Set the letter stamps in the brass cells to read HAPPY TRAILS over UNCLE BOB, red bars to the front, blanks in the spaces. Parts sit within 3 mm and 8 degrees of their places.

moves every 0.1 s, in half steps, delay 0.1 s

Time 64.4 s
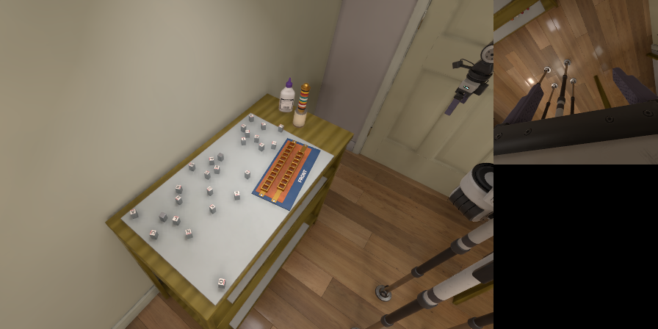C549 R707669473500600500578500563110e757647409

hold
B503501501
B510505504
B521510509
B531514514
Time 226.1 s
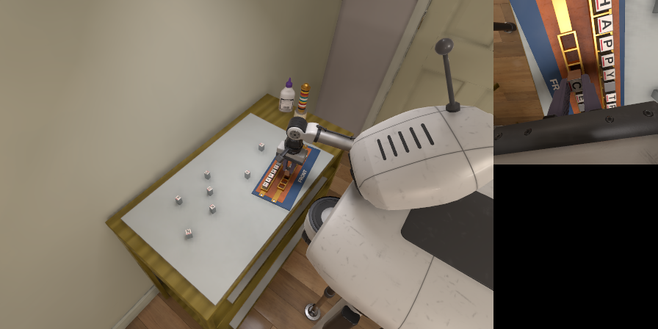C549 R546722433500600500412500547019e628676398

R500522500
R500520500
R501518499
R500514500
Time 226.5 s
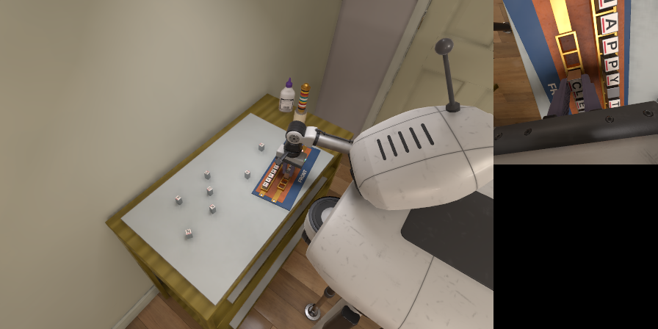C549 R546726433500600500412500547019e628678398

R500512500
R500512500
R500510500501500499514
hold
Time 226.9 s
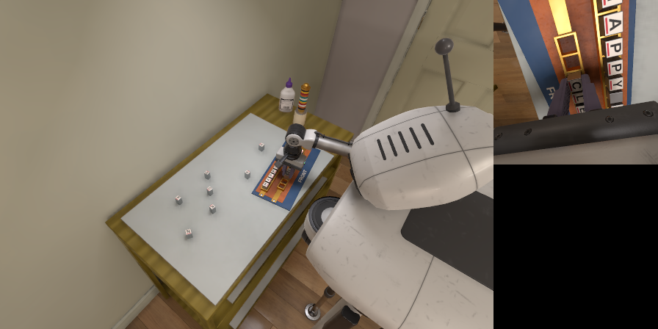C549 R546730433500600500412500547019e628680398

R500500500500500500500
hold
hold
hold
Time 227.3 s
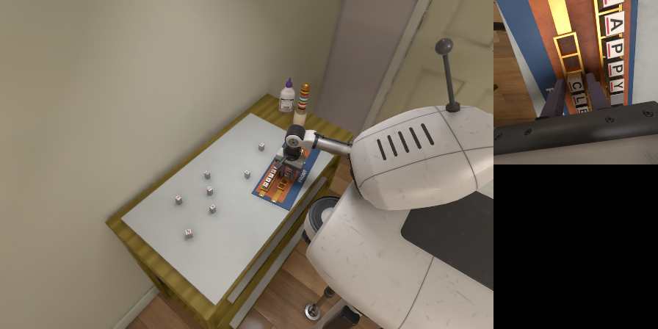C549 R546730433500600500412500547033e628680398

R500498500
R500484500
R499470499e500478500
R487466491500502500500
R472468480500506500500
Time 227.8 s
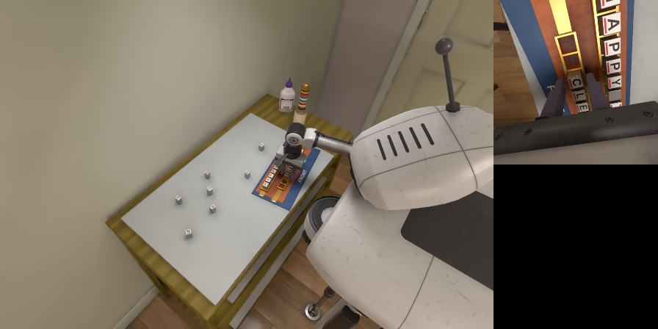C549 R545726433500600500412500548033e627676399

R453478468500510500500
R436486455500514500500e459476539
R418492441500518500500e447472549
R408494435499522501500e429474557
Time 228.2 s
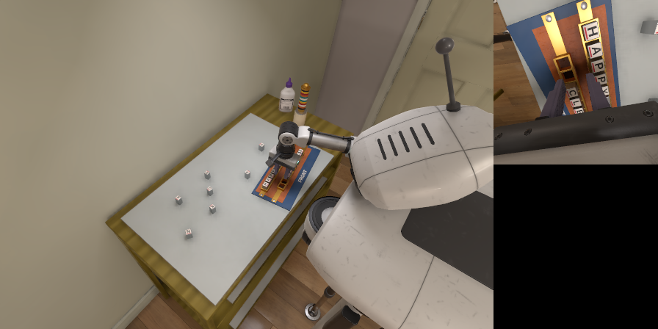C549 R534721425500600500417500555033e619671407

R403498431499522501500e418476560
R402500429500522500500e404474561
R402500429500522500500e394474557
R402500432499522501500e388476549
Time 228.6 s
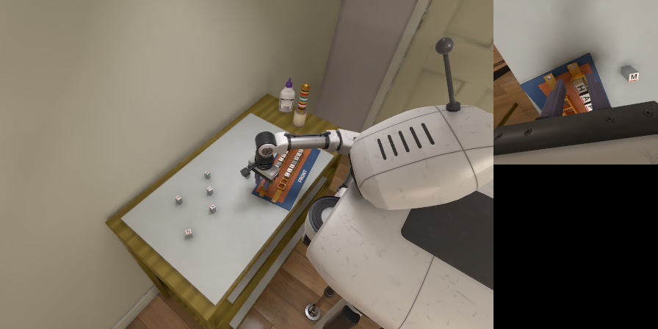C549 R513721410500600501427500568033e598665420

R402500432499524501500e383478542
R403500431499524501500e375478532
R403500431499522501500e372476521
R403500431499522501500e369478510
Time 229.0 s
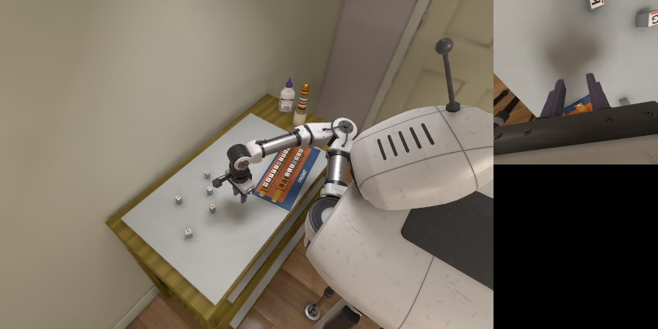C549 R491721395500600500439500580033e571660428

R402500429499522501500e367482500
R402500432500522500500e369484492
R402502432500522500500e373488482
R405504432499522501500e383492474
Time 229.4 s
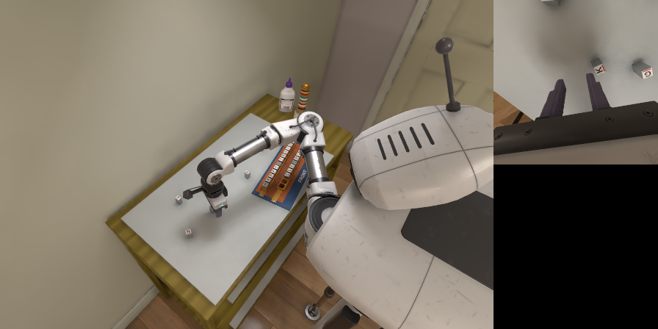C549 R470721380501600500453500588033e542656426

R418510441500518503500
R434514453501514501500
R455516469500510500500
R472514483499506501500
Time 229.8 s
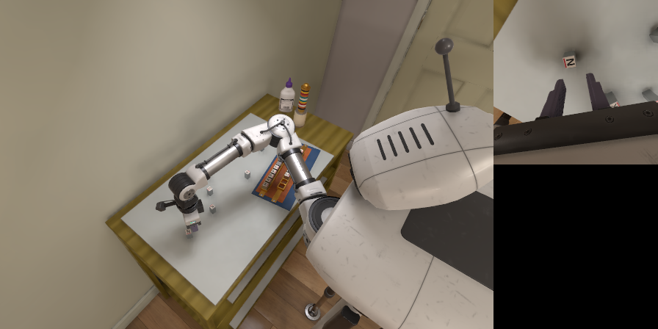C549 R454723369501600500464500593033e526656422

R488508492
hold
hold
R501510501
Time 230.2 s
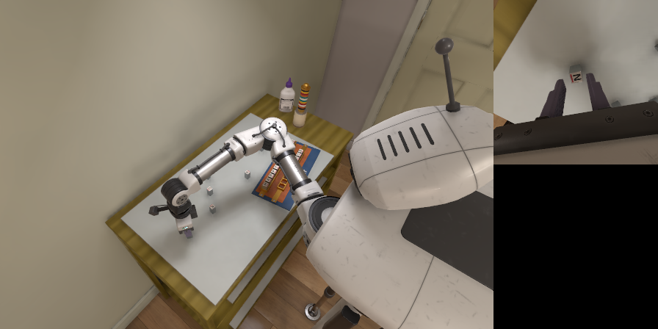C549 R451725367500600500467500594033e522658420

R501520501
R501526501e497506500
R500526500
R500520500
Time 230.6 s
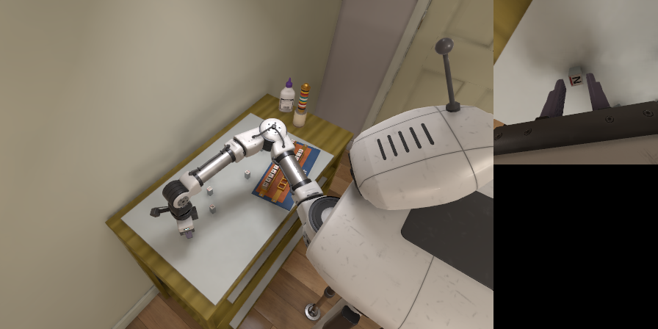C549 R451729367500600500467500594033e522660421

R500514500500500500467
R500508500
hold
hold
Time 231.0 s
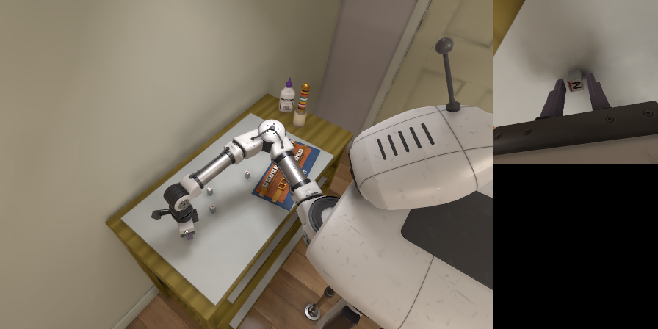C549 R451732367500600500467500594033e522661421

hold
hold
R500496500
R500484500
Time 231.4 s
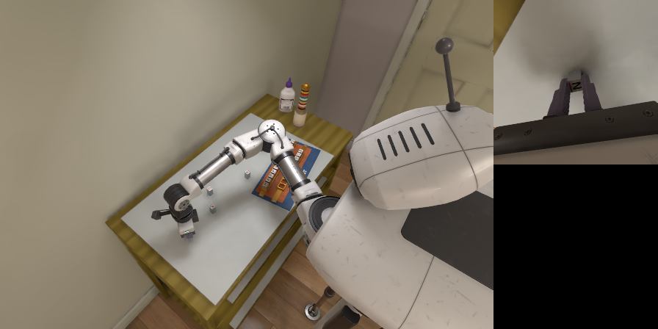C549 R451732367500600500467500594019e522661421

R501468501
R513450509500498500500
R529440519500494500500e541468508
R551450533500488500500e566474517
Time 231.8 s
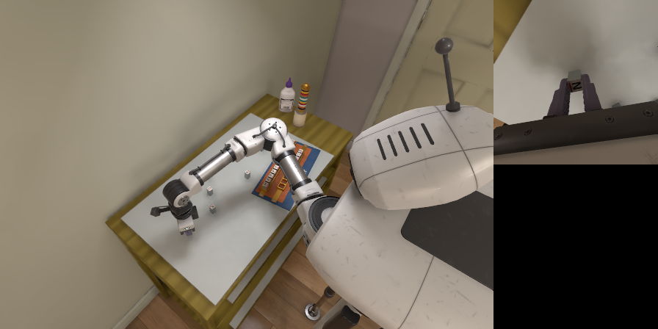C549 R453724369500600500466500594019e526656421

R570468548500484500500e586488524
R589484560500480500500e609502529
R601492568499476499500e626510525
R607496570500476497500e634516517
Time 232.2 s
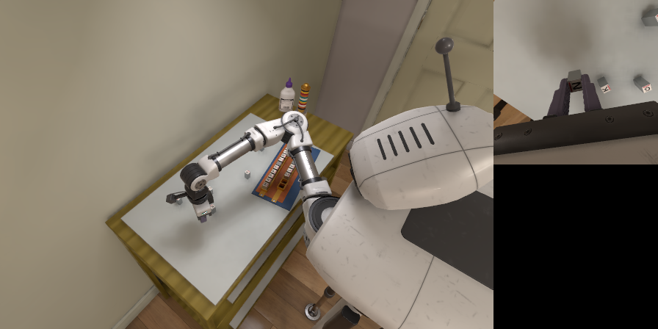C549 R469717379499600500453500589019e550656427

R607498570501476499500e638520507
R605500572501474499500e639528497
R607500573501474499500e639530484
R607500573500476500500e639532470
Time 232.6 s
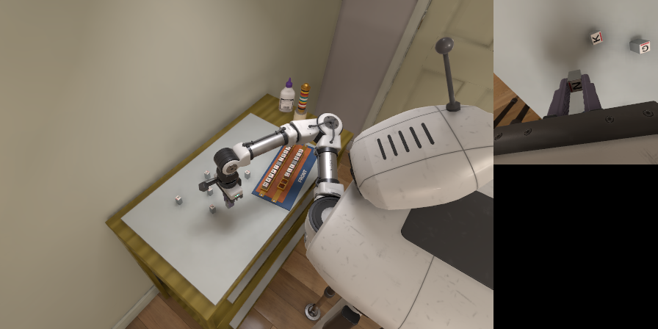C549 R493717395500600500438500578019e580661426

R605500572499476499500e634532460
R607500570500474497500e624534451
R605500572501474499500e615536442
R607502573501476499500e603538437
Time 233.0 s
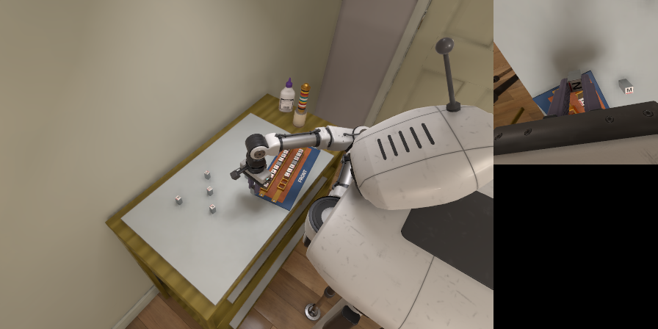C549 R516717410500600500424500565019e608669415

R605506572501476499500e593534434
R591512561501478499500e572532442
R572516549501484499500e550524454
R550516535500488500500
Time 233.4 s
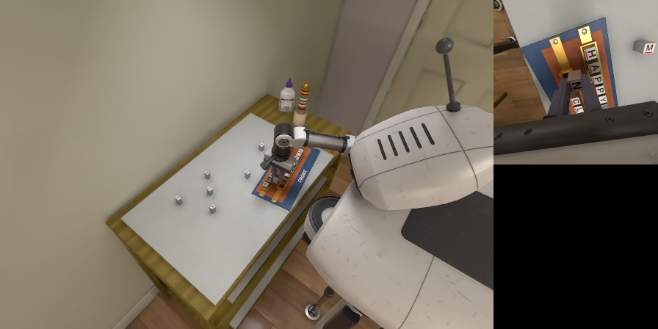C549 R537719423500600500414500551019e624676403

R531514523500492500500
R513508512
R503502503
hold
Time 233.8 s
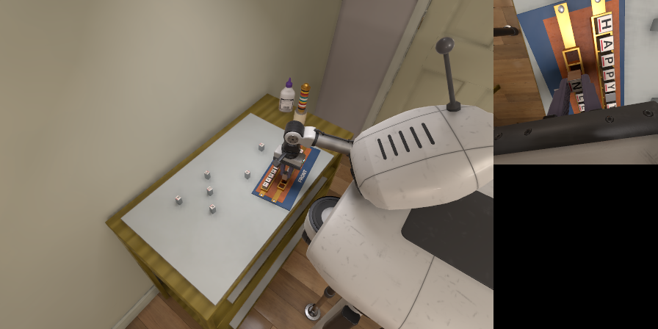C549 R543721427500600500412500547019e627678400

hold
R499510499
R499520499
R499522499
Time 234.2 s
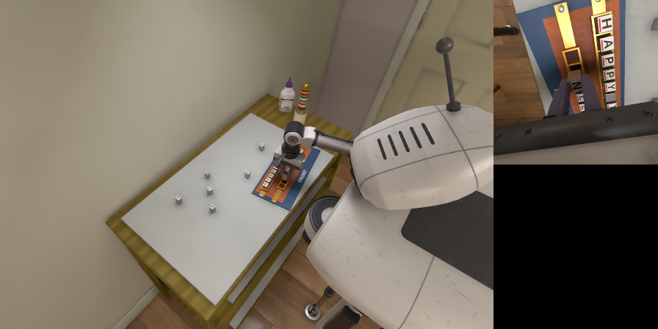C549 R543722427500600500412500547019e627680400

R500520500
R500518500
R500518500
R500516500
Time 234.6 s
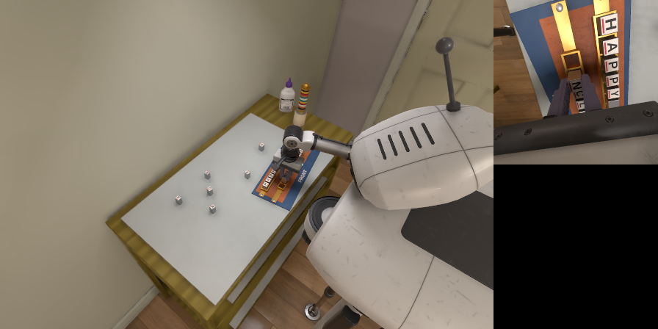C549 R542727427500600500412500547019e627682400

R500514500
R500512500
R500508500500500500514
R500504500
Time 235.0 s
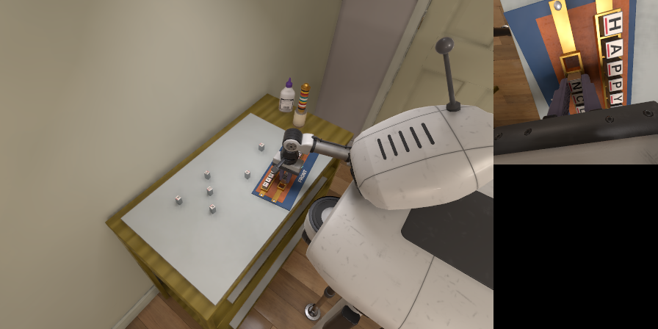C549 R543730427500600500412500547019e627684400

hold
hold
hold
hold
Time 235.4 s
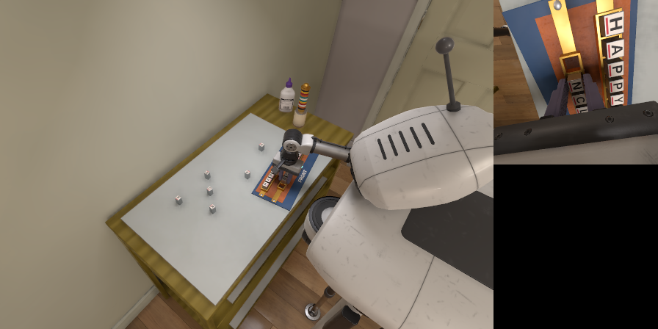C549 R542730427500600500412500547033e627684400

R500496500
R500484500e499482501
R499470504
R494464516500502500500
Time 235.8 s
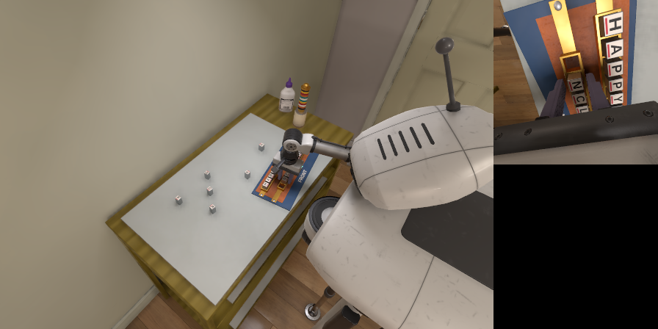C549 R542729427500600500412500547033e627682400

R484468532500504500500
R474478555500506500500
R464486578500510500500
R455492600500512500500e436484555
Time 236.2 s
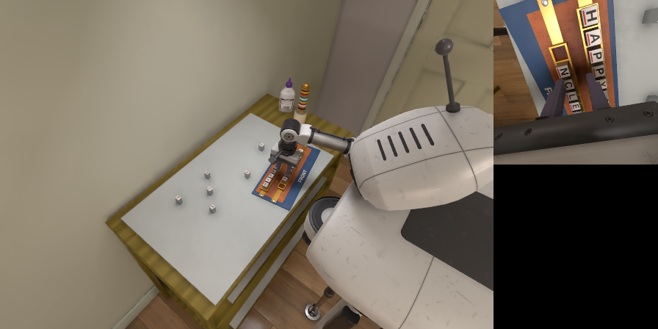C549 R538722436500600500414500551033e620678407

R448496613500514500500e425482559
R447500620501514499500e418488557
R449506618503514500500e417496552
R455510603503512500500e428502540
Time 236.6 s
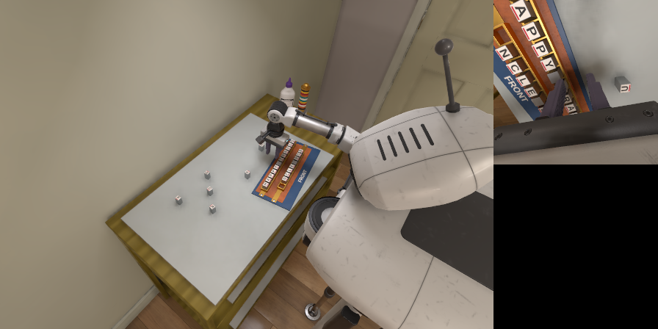C549 R528721461500600499419501559033e603676419

R464516581503510500500e435500533
R473516556503506500500
R483514536501504501500
R495510517
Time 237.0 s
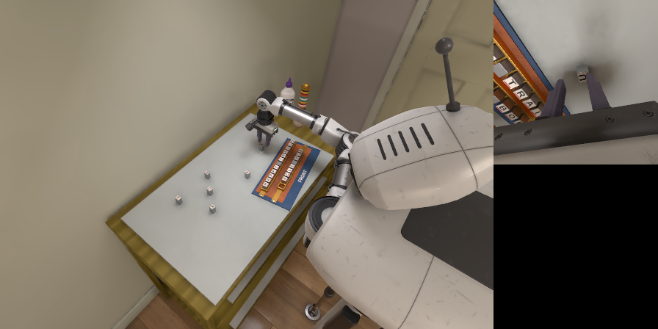C549 R521724475500600499423501564033e593676424

hold
hold
hold
R500510500
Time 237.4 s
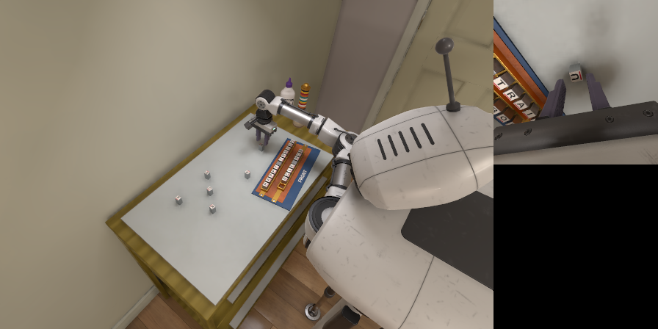C549 R520725478500600500424500565033e592677425

R500522500
R500526500
R500526500
R500520500
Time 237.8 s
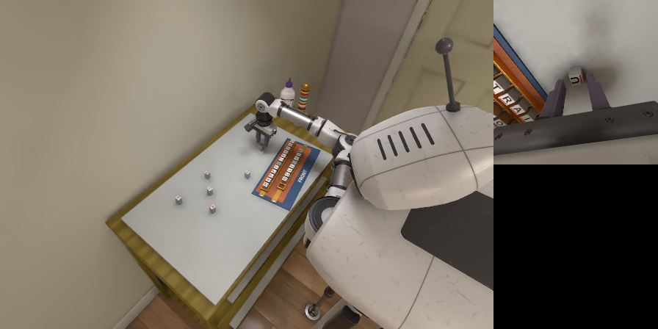C549 R520728478500600500424500565033e592679425

R500514500500500500467
R500508500
hold
hold
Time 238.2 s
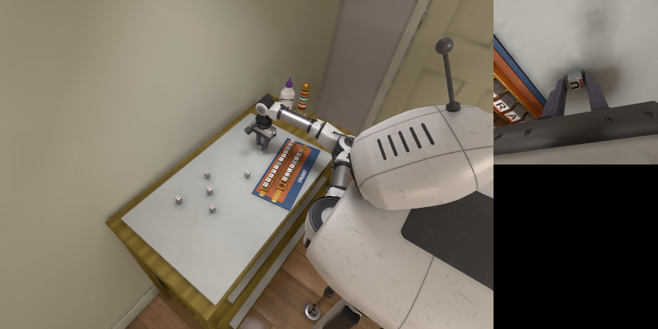C549 R520732478500600500424500565020e592681425

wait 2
R500498500
R500484500
R500468497500502500500
R502450491500512500500e501466499
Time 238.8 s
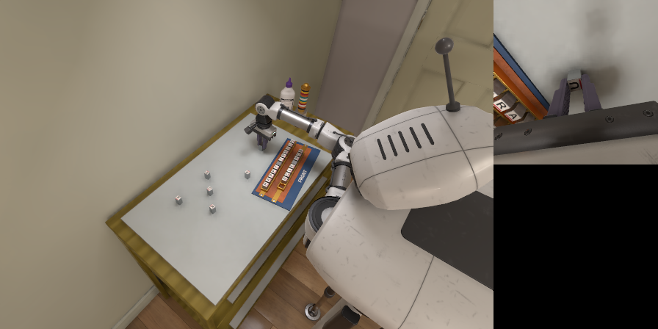C549 R520731478500600500424500565019e592680425

R505438486500524500500
R509450473500540500500
R514470461500556500500
R516484453500572500500e533488484
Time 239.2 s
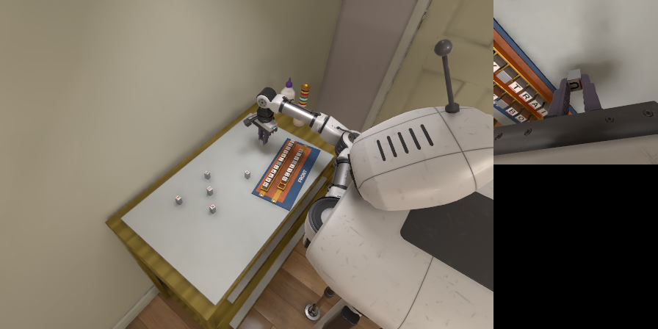C549 R522719473500600500441500581019e596674423

R520490445500582500500e540488480
R521496441499588501500e543492477
R520498442499588501500e536492479
R519498444497588500500e533490479
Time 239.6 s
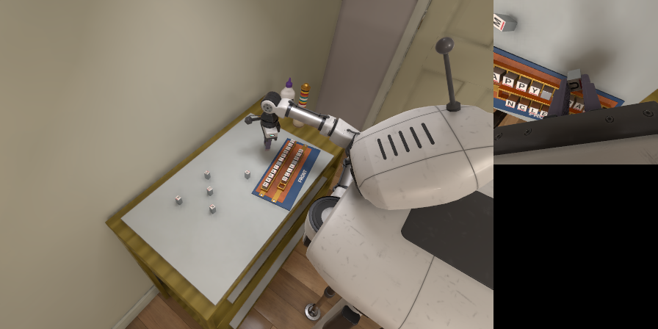C549 R526717461500600501498499600019e605671418

R519500441497588500500e536488476
R521500441499588501500e538490473
R521500441500588500500e536488473
R520500442500588500500e534482472
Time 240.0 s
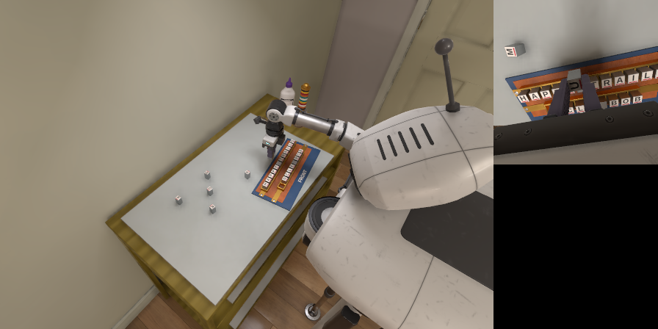C549 R530717448500600500560500580019e613669412

R520500442499588501500e530478470
R520498442497588500500e534480469
R520498442497588500500e527480470
R520502442499588501500e528478466
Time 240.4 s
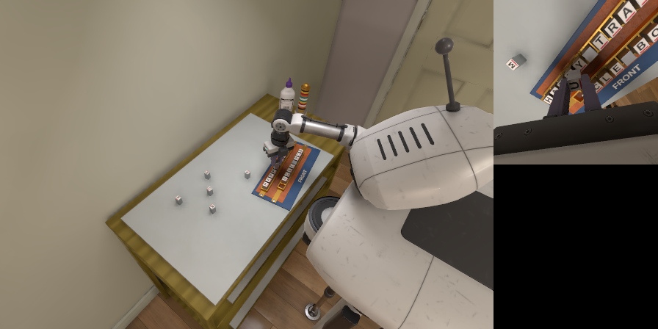C549 R534717437500600500594500534019e618665407

R519506444500586500500e530476465
R516510450500574500500e523478469
R514514461500560500500
R510514474499542501500
